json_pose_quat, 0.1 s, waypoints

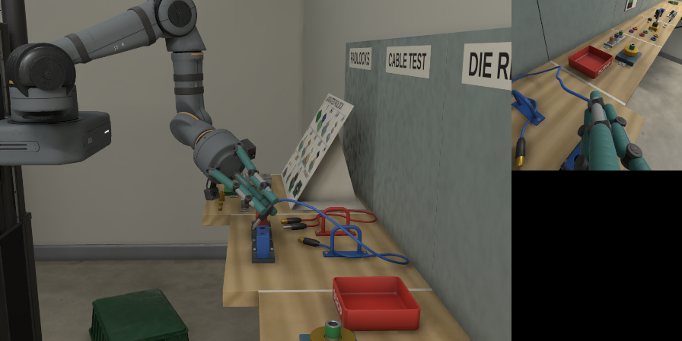R 531 -186 974, 55 -72 -41, -35 -65 67, 18. Camera 514 -1176 1252, 0 98 -21, 100 0 0
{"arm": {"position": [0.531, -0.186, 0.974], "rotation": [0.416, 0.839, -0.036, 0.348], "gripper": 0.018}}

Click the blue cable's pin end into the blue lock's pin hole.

{"arm": {"position": [0.528, -0.183, 0.974], "rotation": [0.395, 0.822, -0.047, 0.408], "gripper": 0.000}}
